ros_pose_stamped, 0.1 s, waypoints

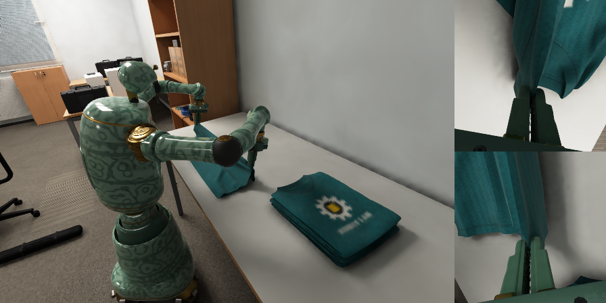R 500 -318 107, -22 0 -98, 98 0 -22, 4. L 495 304 108, -20 0 -98, -98 0 20, 4. Base. Camera 59 -1014 623, 38 79 -48, 88 -47 -9
right_pose: {position: {x: 0.4999, y: -0.3184, z: 0.1068}, orientation: {x: -0.703, y: -0.703, z: 0.076, w: 0.077}}
right_gripper: {position: 0.0038}
left_pose: {position: {x: 0.4949, y: 0.3037, z: 0.1083}, orientation: {x: 0.703, y: -0.703, z: -0.072, w: 0.073}}
left_gripper: {position: 0.0041}
base: {forward: 0.0000, left: 0.0000, turn_left: 0.000}

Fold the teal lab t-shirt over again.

right_pose: {position: {x: 0.5182, y: -0.3182, z: 0.0934}, orientation: {x: -0.701, y: -0.707, z: 0.068, w: 0.066}}
right_gripper: {position: 0.0002}
left_pose: {position: {x: 0.5130, y: 0.3041, z: 0.0955}, orientation: {x: 0.704, y: -0.704, z: -0.065, w: 0.064}}
left_gripper: {position: 0.0013}
base: {forward: 0.0000, left: 0.0001, turn_left: 0.000}
